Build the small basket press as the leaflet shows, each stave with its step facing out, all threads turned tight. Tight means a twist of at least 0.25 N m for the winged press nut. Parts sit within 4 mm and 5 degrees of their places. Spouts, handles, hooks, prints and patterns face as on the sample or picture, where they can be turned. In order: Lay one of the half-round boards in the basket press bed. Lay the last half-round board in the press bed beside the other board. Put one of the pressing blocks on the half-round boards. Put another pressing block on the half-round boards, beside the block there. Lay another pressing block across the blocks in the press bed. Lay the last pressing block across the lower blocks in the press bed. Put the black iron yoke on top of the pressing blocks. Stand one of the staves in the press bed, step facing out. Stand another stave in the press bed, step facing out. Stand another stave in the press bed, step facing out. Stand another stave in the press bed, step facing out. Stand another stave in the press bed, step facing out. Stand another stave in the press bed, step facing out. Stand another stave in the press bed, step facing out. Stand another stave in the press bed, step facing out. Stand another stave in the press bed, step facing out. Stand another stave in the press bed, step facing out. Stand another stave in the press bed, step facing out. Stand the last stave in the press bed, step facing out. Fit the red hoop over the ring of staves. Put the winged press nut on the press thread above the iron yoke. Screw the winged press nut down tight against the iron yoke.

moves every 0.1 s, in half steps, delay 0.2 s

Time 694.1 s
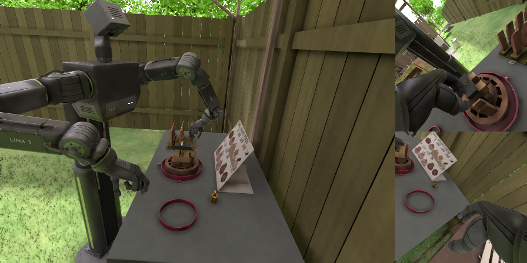C523 R457598367501600500595499530050t513508605i520570605m505571605r492533555l483532550e361542357 L503622520497600499600503494015t513475604i520446605m505447605r492466555l482467550e490523489

R499458502e504450500 L499460502e502458501
R499474504e505462498 L499474502e504472501
hold
R499496504
hold
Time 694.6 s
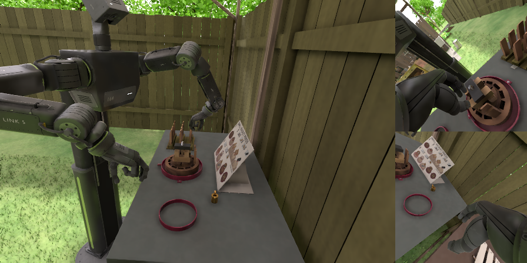C523 R457588367501600500595499530050t513508605i520570605m505571605r492533555l483532550e362531357 L503612520497600500600503494015t513475604i520446605m505447605r492466555l482467550e490512489

hold
B499502500
B496511500
L498500506 B491524501
L497502512500500500500 B486536501
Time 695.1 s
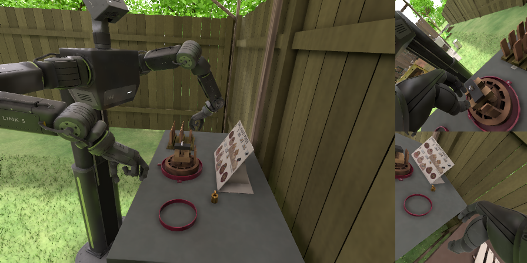C523 R457588367501600501595499530050t513508605i520570605m505571605r492533555l483532550e362531357 L503612520497600500600503494015t513475604i520446605m505447605r492466555l482467550e490512489

L500502517 B482546501
B480553502
B479555502
B480552502
B482545501
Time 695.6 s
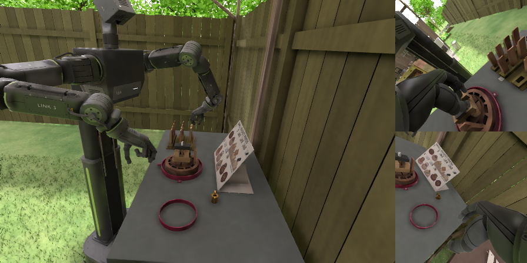C523 R458587394501600500595499531050t513508605i520570605m505571605r492533555l483532550e363530379 L504612547497600500600503494015t513475604i520446605m505447605r492466555l482467550e491512512

B486536501
B491524501
B496511500
hold
hold
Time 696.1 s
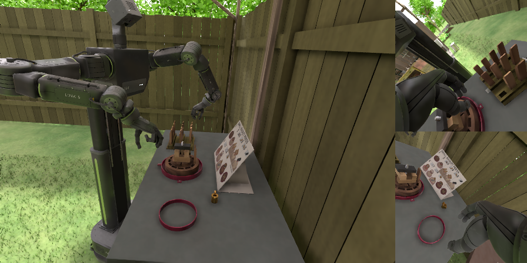C523 R459587416500600500595500531050t513508605i520570605m505571605r492533555l483532550e364531403 L504612569497600499600503495015t513475604i520446605m505447605r492466555l482467550e491512536

hold
hold
hold
hold
L499500504
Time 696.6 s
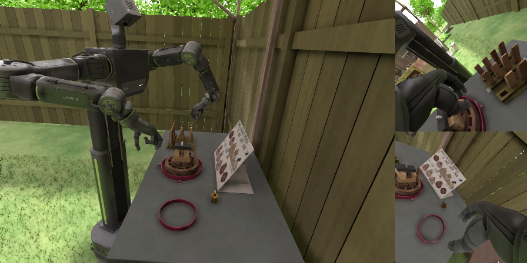C523 R459588414501600501595499531050t513508605i520570605m505571605r492533555l483532550e364531403 L504612567497600500600503494015t513475604i520446605m505447605r492466555l482467550e491512536

hold
hold
hold
hold
hold
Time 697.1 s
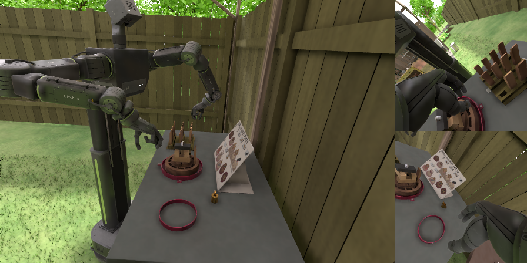C523 R459588414500600500595499531050t513508605i520570605m505571605r492533555l483532550e364531403 L504612568497600500600503494015t513475604i520446605m505447605r492466555l482467550e491512536

B499499492
B497498478
B495497461
B493496448
B491494438
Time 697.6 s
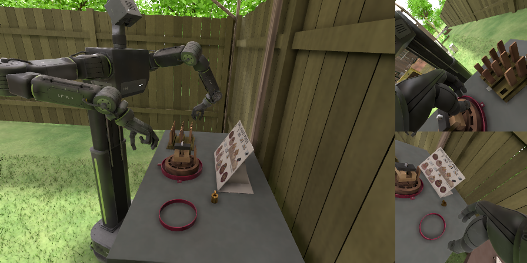C523 R453587412500600500596500527050t513508605i520570605m505571605r492533555l483532550e360531404 L505612563497600500599503490015t513475604i520446605m505447605r492466555l482467550e491512533

B491494434
B491494435
B492495440
B493496450
B495497464
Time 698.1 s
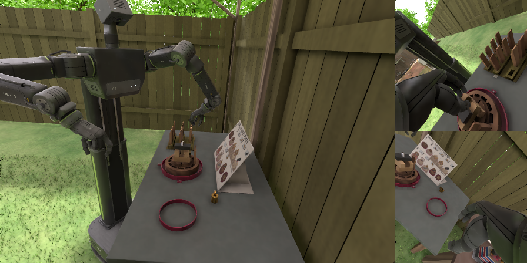C523 R417588399501600500600499503050t513508605i520570605m505571605r492533555l483532550e326531414 L503612534498600501594503467015t513475604i520446605m505447605r492466555l482467550e483512510

B498498480
hold
hold
hold
hold
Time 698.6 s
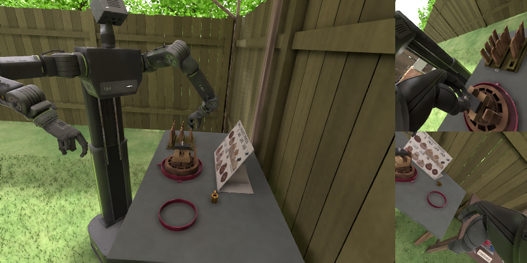C523 R402588397501600500600499494050t513508605i520570605m505571605r492533555l483532550e310530421 L501612523498600501591503458015t513475604i520446605m505447605r492466555l482467550e477512498

hold
hold
L500500506500498500500
L502502512501496498500
L504504521503490497500
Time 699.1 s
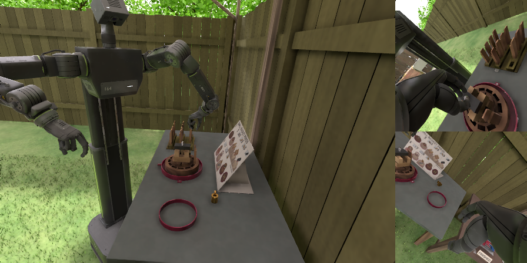C523 R402587397501600500600499494050t513508605i520570605m505571605r492533555l483532550e310531421 L501612523498600501591503458015t513475604i520446605m505447605r492466555l482467550e477512499

L506506533505484493500e507512503
L506508543507476492500e511516504
L507510557511470489500e513520505
L509510568512464486500e518522509
L512510582516458483500e523528513
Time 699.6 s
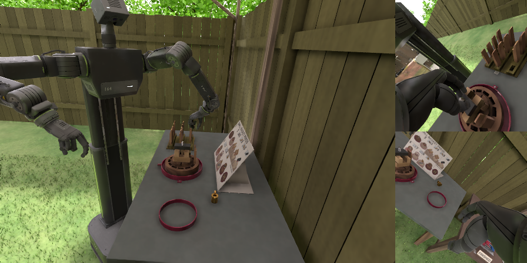C523 R403587397501600500600499494050t513508605i520570605m505571605r492533555l483532550e310531421 L502613529501600505595500469015t513475604i520446605m505447605r492466555l482467550e479513499

L514508594519452480500e523532513
L514504609523448475500e524530516
L516498623525444469500e527538519
L515490640532438463500e525540519
L513480656537436457500e527544524
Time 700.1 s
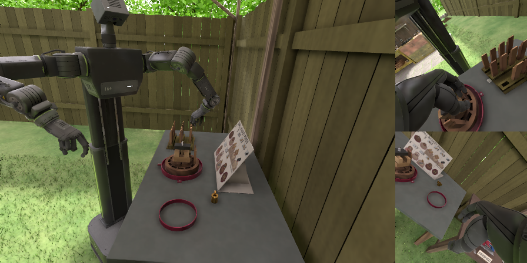C523 R403588397501600500600499494050t513508605i520570605m505571605r492533555l483532550e310530421 L505615549512597521599487503015t513475604i520446605m505447605r492466555l482467550e483519502

L510468674546436449500e526550526
Re503502497 L501450692555442442500e522554522
L487436695566458442500e512556513
L470434671571484457500e498556499
L458442627570512481500e484546485
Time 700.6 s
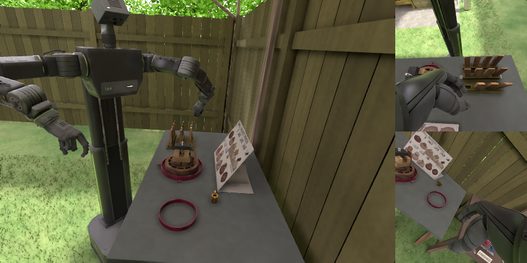C523 R403587397501600500600499494050t513508605i520570605m505571605r492533555l483532550e310531421 L508608588526577559577447536015t513475604i520446605m505447605r492466555l482467550e490528508

L453454580567534505500e471536471
L454466546562548527500e463530464
L457474522558558543500e456526459
L460478503557566557500e452520457
L468478489556572565500e447518455
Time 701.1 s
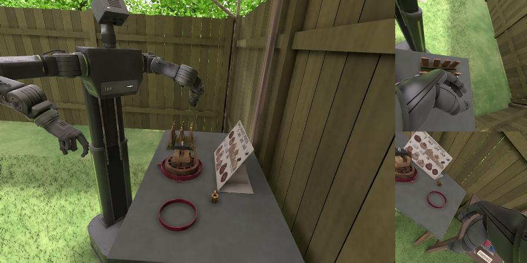C523 R403588397501600500600499494050t513508605i520570605m505571605r492533555l483532550e310531421 L500595611543539582575435492015t513475604i520446605m505447605r492466555l482467550e487537506

L476476480557576572500e442524457
L484472470563580575500e437528458
L491472462568582577500e434536461
L501474460578584574500e436556472
L511484472582580563500e439590491
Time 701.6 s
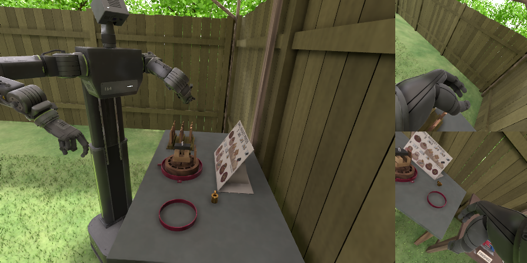C523 R403587397501600500600499494050t513508605i520570605m505571605r492533555l483532550e310530421 L495590606568534565571494429015t513475604i520446605m505447605r492466555l482467550e476541496

L520494499578566538500
L522504532564550513500e455648547
L525506555548540493500e459652570
L525504566538538485500e456648588
L525502568533540483500e446640603
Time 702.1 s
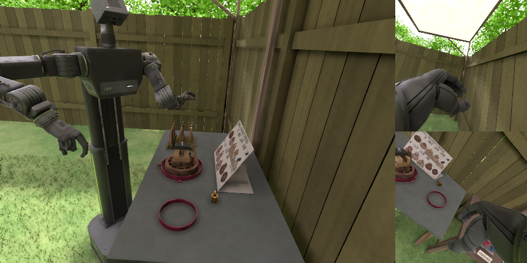C523 R403588397501600500600499494050t513508605i520570605m505571605r492533555l483532550e310530421 L499587603585529545522557421015t513475604i520446605m505447605r492466555l482467550e464562496

L522502565529544486500e434630616
L519504559527548491500e423618629
L517508554522554498500e414602640
L515514549520558504500e404584649
L508520544515560510500e396564657
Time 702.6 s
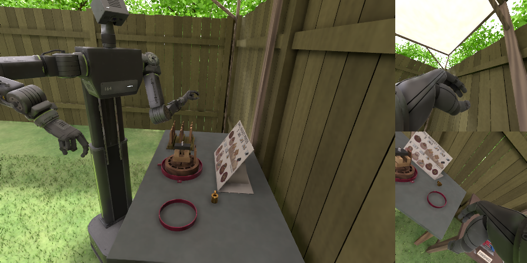C523 R403588397501600500600499494050t513508605i520570605m505571605r492533555l483532550e310530421 L504587616597512519504574433015t513475604i520446605m505447605r492466555l482467550e452593519

L504522538510562517500e392544663
L509510527499570525500e392520672
L525488501480580533500e401498678
L546466465461582545500e422478669
L561454428449576553500e446468646
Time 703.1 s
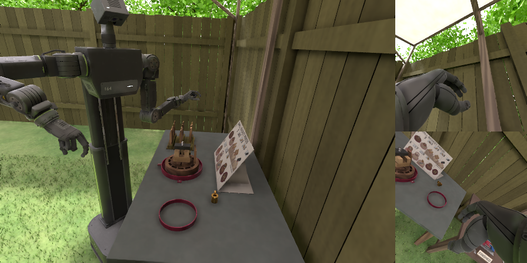C523 R403587397501600500600499494050t513508605i520570605m505571605r492533555l483532550e311531421 L507590621593522472466578447015t513475604i520446605m505447605r492466555l482467550e429606553

L565452397444564559500e465464624
L560458377442552565500e481462607
L549468367442542569500e490460595
L536482361447534574500e495458588
L521496356450526577500e499454584
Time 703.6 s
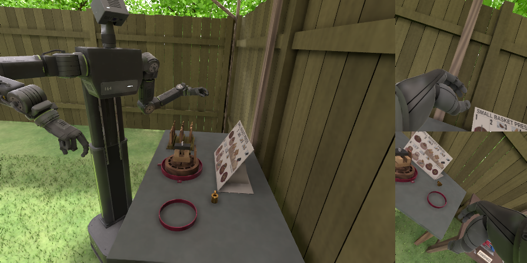C523 R403587397501600500600499494050t513508605i520570605m505571605r492533555l483532550e311531421 L518581601553531421416532456015t513475604i520446605m505447605r492466555l482467550e417600584

L506512345455522581500e504450581
L485528317463524587500e518444585
L454546277481544579500e548438590
L414554246508578551500e590440583
L380554252529616503500e627446564
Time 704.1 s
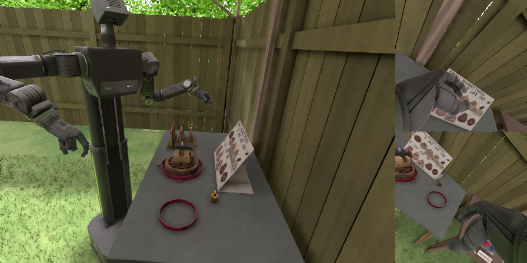C523 R403587397501600500600499494050t513508605i520570605m505571605r492533555l483532550e311530421 L519582564517522404410464476015t513475604i520446605m505447605r492466555l482467550e418590603

L366546296533636460500e645452541
L372540356526638435500e644452521
L386540407516632427500e634452509
L399540447508626426500e623448500
L409544474502620430500e614442496
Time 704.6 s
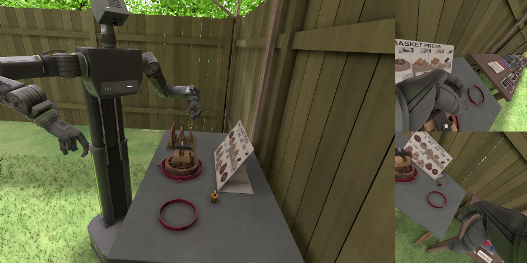C523 R403588397500600500600500494050t513508605i520570605m505571605r492533555l483532550e311531421 L491594519445546431417473548015t513475604i520446605m505447605r492466555l482467550e442579615

L421548499496614434500e604436492
L432550518493610441500e596430491
L445550534491604447500e589424488
L458548550489600452500e579422486
L471546562488594459500e571418485
